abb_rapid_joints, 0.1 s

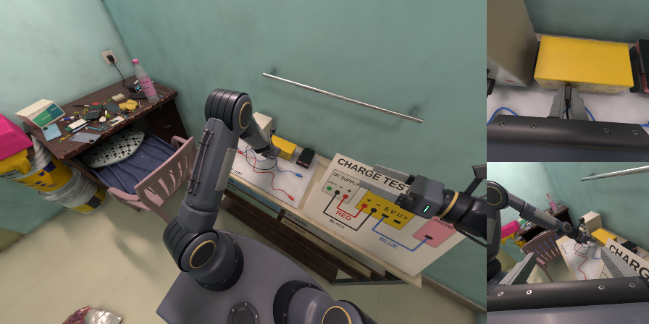R joints 7 1 -12 115 60 72 80, 405 -155 1074, 32 91 -27, 87 -40 -30, 110. L joints -13 50 -18 98 32 -6 141, 629 175 775, 63 -5 -78, -9 -100 0, 10. Torso joints 429. Base. Camera 39 35 1436, 54 29 -79, 47 -88 0
T_ROB_R: MoveAbsJ [6.9,1.0,-12.2,115.3,59.8,72.4,79.6], vmax, fine, tool0;
T_ROB_R: g_MoveTo 110.0;
T_ROB_L: MoveAbsJ [-13.2,49.9,-17.8,97.6,31.8,-5.7,141.3], vmax, fine, tool0;
T_ROB_L: g_MoveTo 10.0;
Set_torso [429.1];
Set_base [0.0,0.0,0.0];

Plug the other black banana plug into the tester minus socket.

T_ROB_L: MoveAbsJ [-13.3,49.8,-17.9,97.9,31.9,-5.8,141.3], vmax, fine, tool0;
T_ROB_L: g_MoveTo 25.0;
Set_base [-0.2,0.0,0.0];
